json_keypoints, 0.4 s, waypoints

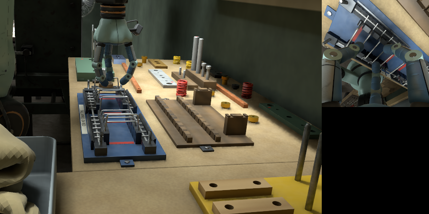R 251 185 81, 3 1 -100, 13 -99 -1, 41, tips 0 -33 149, 22 13 147, -23 15 148. Base. Camera 131 -752 304, 25 92 -30, 97 -24 7
{"arm": {"points": [247.4, 184.0, 200.9, 247.3, 215.6, 81.2, 255.5, 155.0, 80.8], "thumb": [0.0, -32.7, 148.9], "index": [21.5, 13.1, 147.0], "middle": [-23.4, 15.0, 147.8]}, "base": [0.0, 0.0, 0.000]}

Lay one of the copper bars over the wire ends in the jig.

{"arm": {"points": [276.2, 187.3, 207.7, 270.9, 212.2, 87.4, 301.8, 169.1, 88.9], "thumb": [0.0, -24.8, 146.8], "index": [21.6, 12.4, 146.1], "middle": [-21.8, 12.4, 146.9]}, "base": [0.5, -0.6, -0.001]}
